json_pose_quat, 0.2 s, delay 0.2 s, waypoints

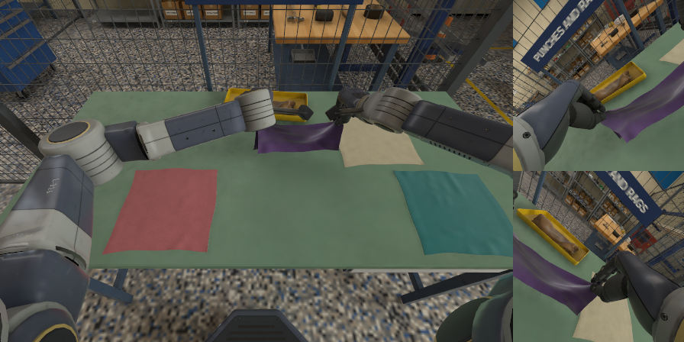R 634 -238 1016, 32 1 -95, 94 7 32, 0, tips 16 36 125, 21 50 125, 6 48 126, -12 47 121, -28 49 109. L 634 -23 1019, 33 0 -95, -94 7 -33, 0, tips 15 -38 125, 20 -52 126, 2 -48 126, -12 -46 122, -28 -49 109. Base. Head 0 52. Camera 110 -1 1447, 61 0 -79, 0 -100 0
{"right": {"position": [0.634, -0.238, 1.016], "rotation": [0.118, 0.672, 0.722, 0.113], "gripper": 0.000, "thumb": [0.016, 0.036, 0.125], "index": [0.021, 0.050, 0.125], "middle": [0.006, 0.048, 0.126], "ring": [-0.012, 0.047, 0.121], "little": [-0.028, 0.049, 0.109]}, "left": {"position": [0.634, -0.023, 1.019], "rotation": [0.121, -0.671, 0.723, -0.113], "gripper": 0.000, "thumb": [0.015, -0.038, 0.125], "index": [0.020, -0.052, 0.126], "middle": [0.002, -0.048, 0.126], "ring": [-0.012, -0.046, 0.122], "little": [-0.028, -0.049, 0.109]}, "base": [0.000, 0.000, 0.000], "head": [-0.001, 0.909]}

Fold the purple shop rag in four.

{"right": {"position": [0.634, -0.238, 1.009], "thumb": [0.019, 0.068, 0.109], "index": [0.019, 0.030, 0.116], "middle": [0.005, 0.038, 0.120], "ring": [-0.012, 0.048, 0.121], "little": [-0.027, 0.049, 0.109]}, "left": {"position": [0.634, -0.023, 1.012], "rotation": [0.118, -0.672, 0.722, -0.114], "thumb": [0.020, -0.072, 0.109], "index": [0.019, -0.033, 0.118], "middle": [0.005, -0.038, 0.121], "ring": [-0.012, -0.047, 0.122], "little": [-0.028, -0.050, 0.109]}}
